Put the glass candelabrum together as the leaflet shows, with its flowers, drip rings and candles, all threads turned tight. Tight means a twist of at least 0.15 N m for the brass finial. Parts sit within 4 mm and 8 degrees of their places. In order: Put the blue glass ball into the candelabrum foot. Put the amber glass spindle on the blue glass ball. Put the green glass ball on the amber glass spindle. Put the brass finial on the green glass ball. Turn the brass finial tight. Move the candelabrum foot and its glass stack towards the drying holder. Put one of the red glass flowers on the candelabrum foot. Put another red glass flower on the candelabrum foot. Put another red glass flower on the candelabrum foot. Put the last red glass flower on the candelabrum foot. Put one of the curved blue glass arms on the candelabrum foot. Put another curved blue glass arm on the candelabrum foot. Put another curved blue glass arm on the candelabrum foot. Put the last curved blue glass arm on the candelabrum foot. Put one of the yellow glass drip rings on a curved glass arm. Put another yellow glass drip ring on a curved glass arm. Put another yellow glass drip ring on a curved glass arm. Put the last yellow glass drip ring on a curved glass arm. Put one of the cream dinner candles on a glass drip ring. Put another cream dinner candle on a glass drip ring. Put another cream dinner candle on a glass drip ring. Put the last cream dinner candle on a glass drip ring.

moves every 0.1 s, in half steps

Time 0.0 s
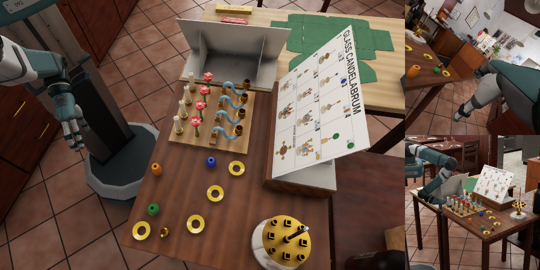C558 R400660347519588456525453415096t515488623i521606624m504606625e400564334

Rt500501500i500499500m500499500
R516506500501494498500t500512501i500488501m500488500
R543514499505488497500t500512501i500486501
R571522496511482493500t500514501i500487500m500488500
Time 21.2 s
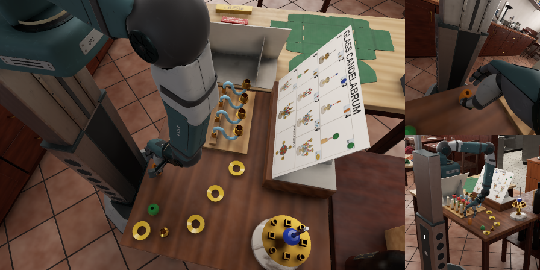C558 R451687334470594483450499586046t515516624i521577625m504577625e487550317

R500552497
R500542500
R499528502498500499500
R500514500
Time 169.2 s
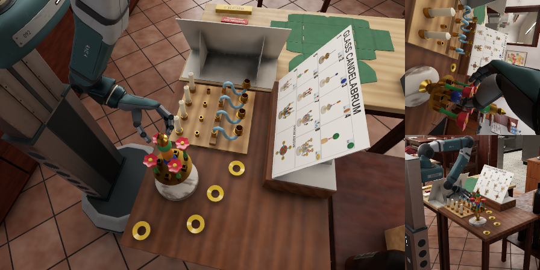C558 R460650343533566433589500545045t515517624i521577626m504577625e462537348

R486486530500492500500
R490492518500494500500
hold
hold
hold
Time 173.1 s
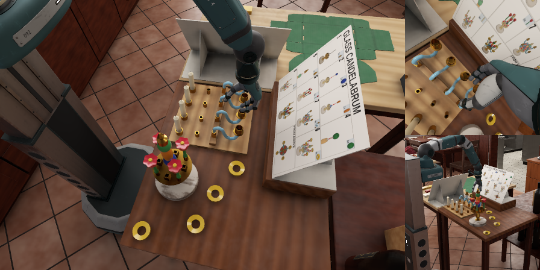C558 R521662377445583508582556489053t515513625i524581626m506581625e466536373

R534536515501514511500
R518524507499508504500
R509512502500504500500
hold
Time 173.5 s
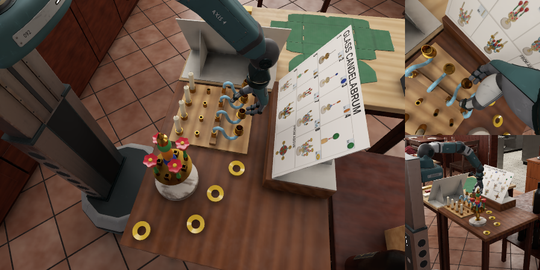C558 R526667379441580513578561483054t515512625i524581625m506581625e467550374

hold
R500500500
hold
hold
R506522499
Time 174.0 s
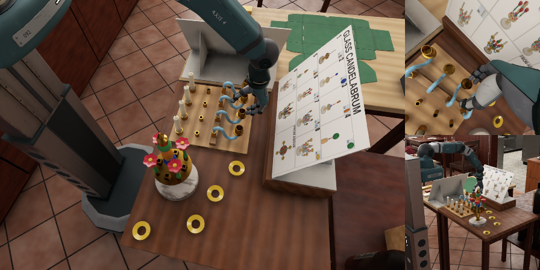C558 R526668379441580513578560483054t515512625i524581625m506581625e467550374

R510544500
R506550499
R500542500
R494534501
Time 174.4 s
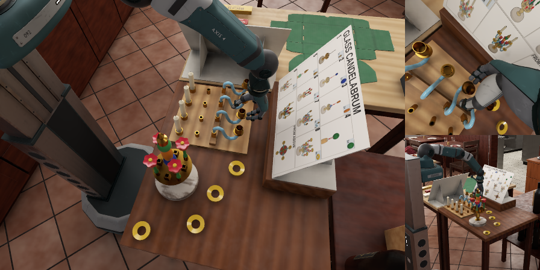C558 R527677379441580513578561483054t515512625i524581625m506581625e465563374

R492526501
R494514501
hold
hold
Rt500505500i500495500m500495500
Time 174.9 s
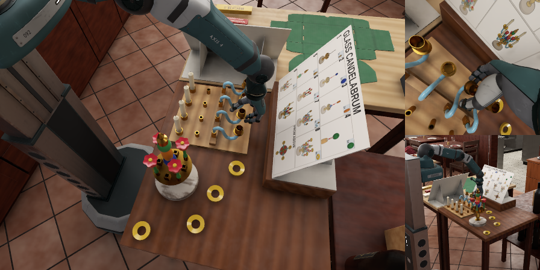C558 R526680379441580513578560483054t515512625i524581625m506581625e464566374

hold
Rt500505500i500495500m500495500
Rt500504500i500495500m500495500
Rt500504500i500495500m500495500
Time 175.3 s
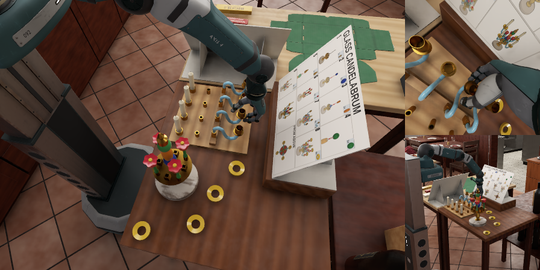C558 R526680379441580513578560483042t515518625i524575625m506575625e464566374

Rt500504500i500495500m500495500
Rt500504500i500495500m500495500
Rt500505500i500495500m500495500
Rt500505500i500495500m500495500
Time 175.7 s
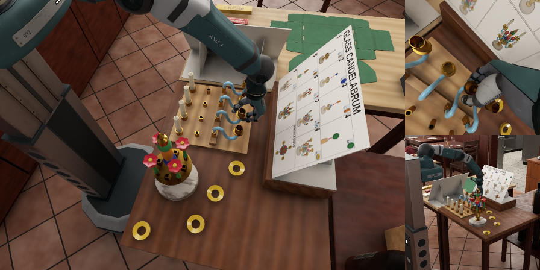C558 R526680379441580513578560483031t515523625i524569625m506569625e464566374

Rt500505500i500495500m501500500
Rt500505500i500494500m500502500
Rt500505500i500499500m500502500
Rt500503499i499497499m500497499
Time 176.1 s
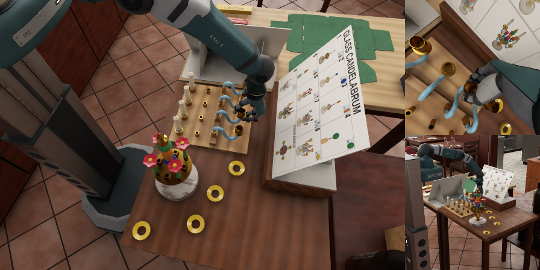C558 R526680379441580513578560483025t515527625i525566626m506569625e464566374

Rt500506498i499495498m500494499
Rt500505498m500495499
Rt500506499
R500496500
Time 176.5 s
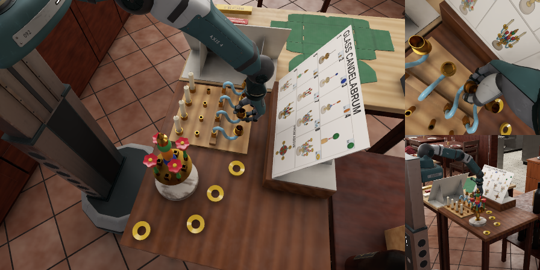C558 R526680379441580513578560483022t515528624i524565625m506567625e464566374

R500486500
R502476501
R502468501
R500468500
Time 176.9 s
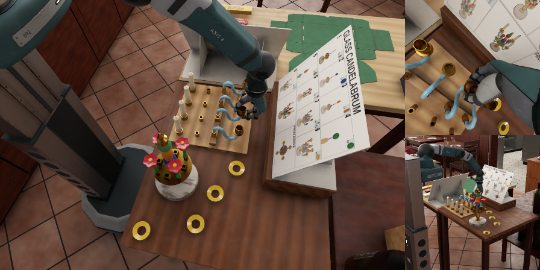C558 R526676380442580513578560483022t515529624i524565625m506566625e465560374

R500466500
R501464498t501506498i499495499m500495498
R501468498t501507498
R498478499t501507498m500493498
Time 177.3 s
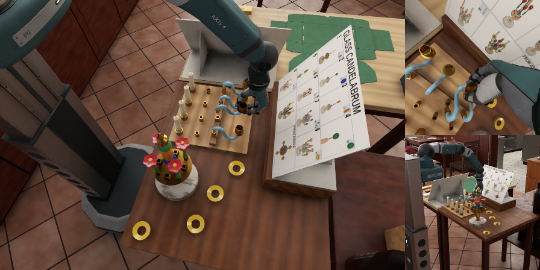C558 R526669379442580513578560483018t516531624i524561625m506566625e466552374

R497488500t501508498
R500496500
hold
R500500500
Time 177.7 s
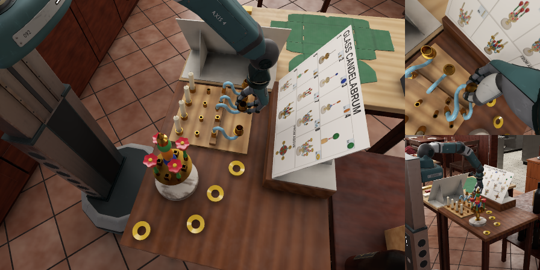C558 R526668379441580513578560483018t516531624i524561625m507566626e467551374

hold
hold
R497470497500508500500
R489440494500520500500
R478414489499532502500
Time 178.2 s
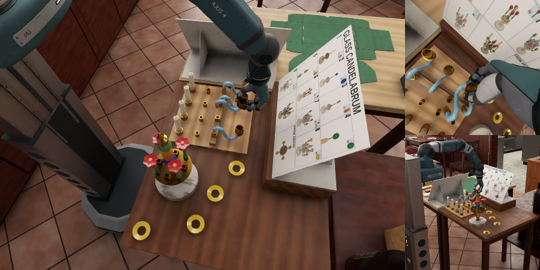C558 R526662379443580517577560477018t516531624i524561625m507566626e467543374

R464404484500544503500
R454402477500552503500
R444408474500558503500
R438416472499560504500
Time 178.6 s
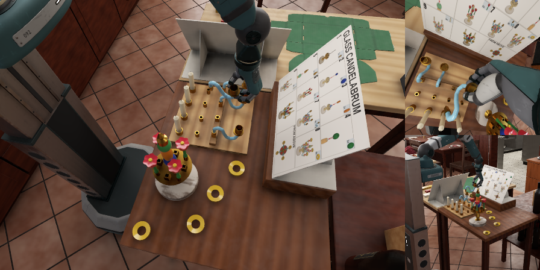C558 R516642376452580537563560451018t516531624i524561625m507566626e462517371

R435424469499562504500t499507498m499492497
R433434468499562504500
R433440468499562504500
R431446467499562504500
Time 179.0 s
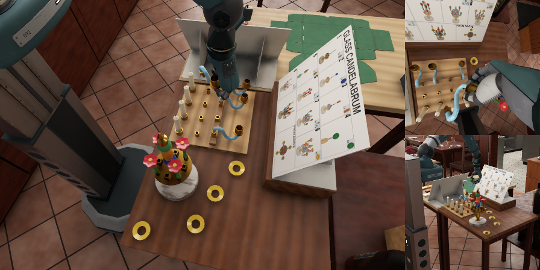C558 R503627370473579554533561428018t515531624i524561625m506566626e452497367

R430452468499562504500
R430458468499564504500
R430462468499564504500
R429468467499562504500
